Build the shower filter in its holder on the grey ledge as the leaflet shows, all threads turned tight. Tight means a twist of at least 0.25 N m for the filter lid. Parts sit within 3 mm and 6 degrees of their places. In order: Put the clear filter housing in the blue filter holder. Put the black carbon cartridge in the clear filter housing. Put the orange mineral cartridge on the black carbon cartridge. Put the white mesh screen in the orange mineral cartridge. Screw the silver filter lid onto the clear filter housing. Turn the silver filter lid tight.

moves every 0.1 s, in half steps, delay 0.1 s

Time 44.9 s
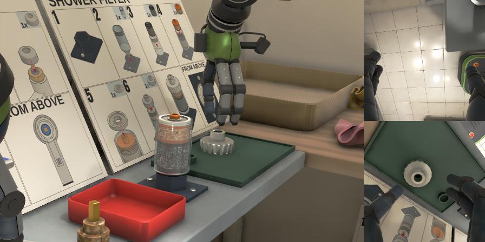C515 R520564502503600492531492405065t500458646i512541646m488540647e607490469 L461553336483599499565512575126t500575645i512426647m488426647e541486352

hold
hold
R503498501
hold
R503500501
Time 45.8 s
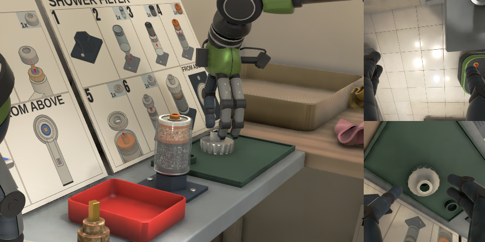C515 R520570504502600493530492405069t500456645i512543647m488543647e605490470 L461553336483599499565512575126t500575645i512426647m488426647e541486352

R500532500
R502524499
R503514501
hold
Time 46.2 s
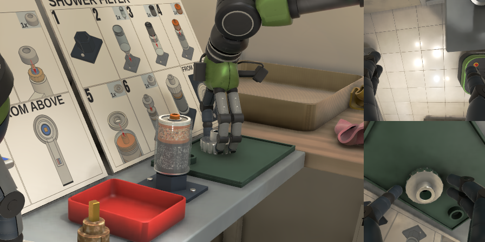C515 R520575504502600493530492405069t500456645i512543647m488543647e603488470 L461553336483599499565512575126t500575645i512426647m488426647e541486352

hold
hold
hold
Rt500505500i500495500m500495500
R504502499497500499500
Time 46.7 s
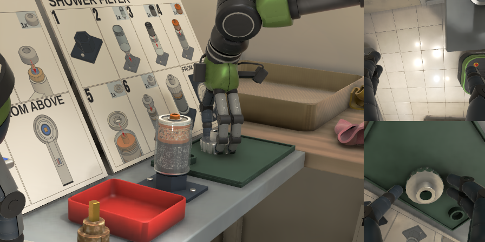C515 R520576504502600493530493405069t500457645i512543647m488543647e603488470 L461553336483599499565512575126t500575645i512426647m488426647e540486352

Rt500505500i500495500m500495500
Rt500505500i500495500m500495500
Rt500505500i500495500m500495500
R504502499t500505500i500495500m500495500
Rt500505500i500495500m500495500
Rt500501500i500499500m500495500
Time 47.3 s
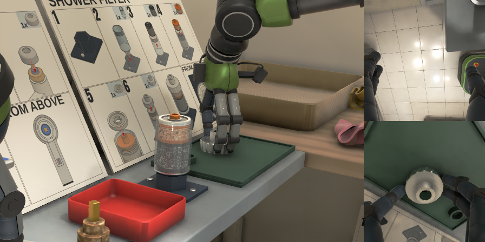C515 R520576504502600493531493405055t500462645i512534647m488534647e603488470 L461553336483599499565512575126t500575645i512426647m488426647e540486352

Rt500504500i500497500m500497500
Rt500512498i500491498m500491498
Rt500521495i500484496m500485496
Rt500523494i500483496m500483496
R504490499t500523494i500483496m500483496
R504468499499498498500i500482496
R502436496500492500500t500522495
R499406491500480500500
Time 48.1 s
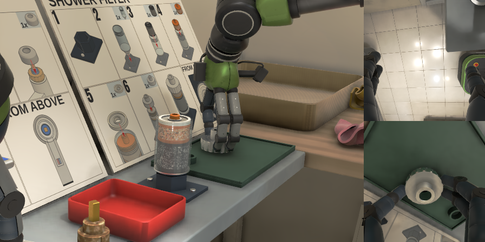C515 R520574504502600492531492405050t500465644i512533646m488532646e603489470 L461553336483599499565512575126t500575645i512426647m488426647e541486352

R494392480500470500500
R487392465500460500500
R482408447500456500500
R474428431500454500500
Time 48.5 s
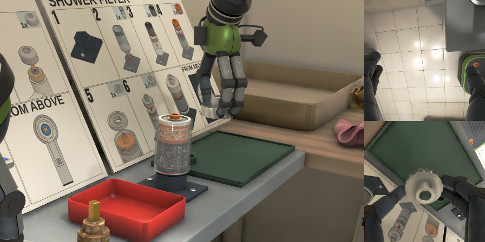C515 R519557501503600493545493411050t500465645i512533646m488532646e608491468 L461553336483599499565512575126t500575645i512426647m488426647e541486352

R472452420499454498500
R468472414497454499500
R466486408497454499500
R464496404498454501500
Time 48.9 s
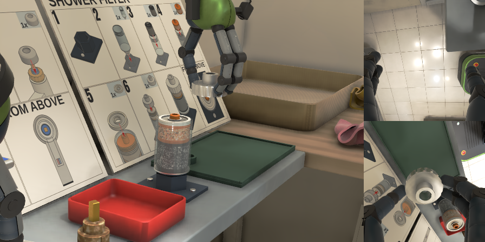C515 R513548488506600495568492427050t500465645i512533646m488532646e608491465 L461553336483599499565512575126t500575645i512426647m488426647e540486352

R464498401498456501500
R464500401498458501500
R468500406498464501500
R470498417500472500500
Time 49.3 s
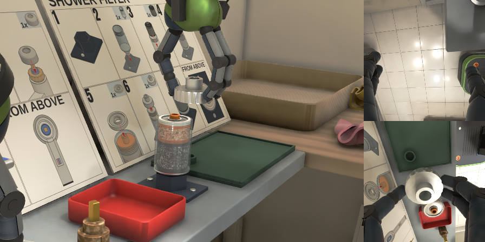C515 R507547471507600496585492448050t500465645i512533646m488532646e604490461 L461553336483599499565512575126t500575645i512426647m488426647e541486352

R475498433500480500500
R482498447498486501500
R489498464
hold
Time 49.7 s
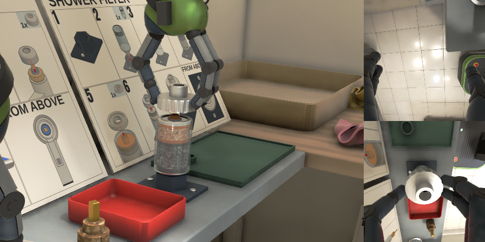C515 R501547458508600497592492461050t500465645i512533646m488532646e600488458 L461553336483599499565512575126t500575645i512426647m488426647e541486352

R500498493
hold
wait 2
R504500502501500502500
R506504501502500503500
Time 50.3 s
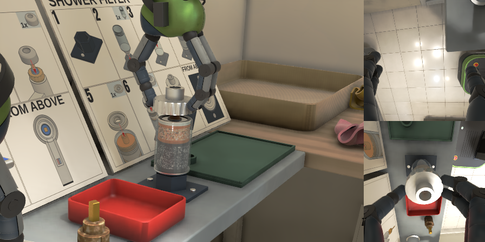C515 R500548456507600496592492462050t500465645i512533646m488532646e599487457 L461553336483599499565512575126t500575645i512426647m488426647e541486352

R506512501
R506518501
R506520501
R503518501
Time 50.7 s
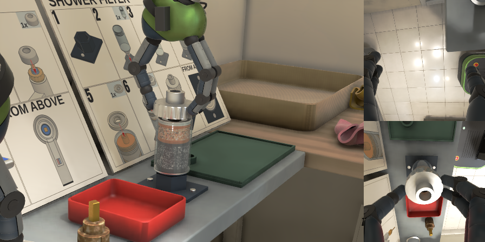C515 R501549456506600497592493462050t500465645i512533646m488532646e600488457 L461553336483599499565512575126t500575645i512426647m488426647e541486352

R503510501
hold
hold
R504500502500526500500
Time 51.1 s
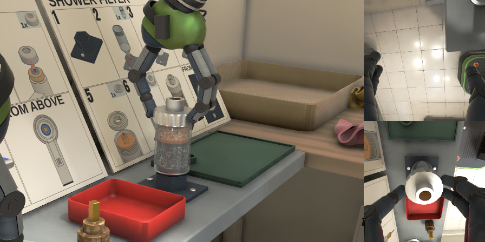C515 R501552456506600497592493462050t500465645i512533646m488532646e600488457 L461553336483599499565512575126t500575645i512426647m488426647e541486352

R504502502500556500500
R503502501500592500500
R503502501500614500500
R503502501501628502500
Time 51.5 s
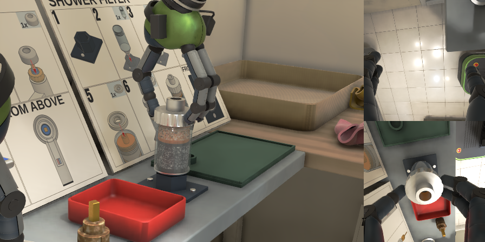C515 R501552456505600495579493439050t500465645i512533646m488532646e598486456 L461553336483599499565512575126t500575645i512426647m488426647e541486352

R504502502503632501500
R504500502502634499500
R504500502502634499500
R504502499500636500500
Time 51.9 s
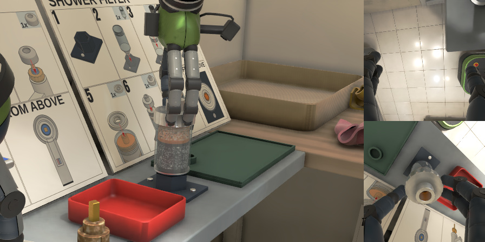C515 R501552456500600493513493401050t500465645i512533646m488532646e588480453 L461553336483599499565512575126t500575645i512426647m488426647e541486352

R506502501499636498500
R506500501499634498500
R506500501499634498500
R506502501499634498500
